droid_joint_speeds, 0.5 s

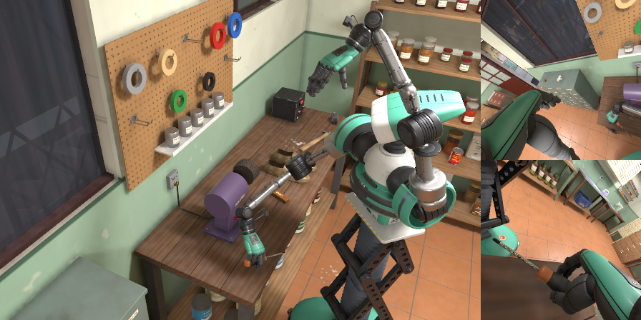R joints 37 28 -51 65 84 -69 -90, 456 -120 50, 7 2 -100, -22 97 0, 23, tips 15 26 124, 22 64 126, 5 65 124, -10 43 56, -22 42 51. L joints 162 -2 -91 38 -65 115 -135, 298 -20 880, 0 0 -100, -100 0 0, 96, tips 15 12 123, 21 -106 124, 4 -106 125, -13 -107 122, -28 -104 102. Torso joints 418. Camera 912 980 1408, -26 -77 -57, -95 31 2

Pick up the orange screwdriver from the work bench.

[0.14, -0.25, -0.10, -0.49, 0.01, -0.23, -0.61, 0.91, 0.000, 0.000, 0.000, 0.000, 0.000, 0.000, 0.000, 0.000, 0.000, 0.000, 0.000, 0.000, 0.000, 0.000, 0.000, 0.00, 0.00, 0.00, 0.00, 0.00, 0.00, 0.00, 0.00, 0.000, 0.000, 0.000, 0.000, 0.000, 0.000, 0.000, 0.000, 0.000, 0.000, 0.000, 0.000, 0.000, 0.000, 0.000, 0.000]
